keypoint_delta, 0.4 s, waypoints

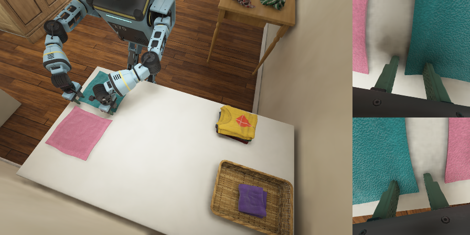R -577 955 616, 3 100 7, -32 8 -94, 40. L -353 955 541, 1 100 7, 33 -7 94, 39. Base. Camera 969, 4 88 46, 100 -5 0

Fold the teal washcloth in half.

R501503502497500493504500513 L500502501498500493506500514 B500500500
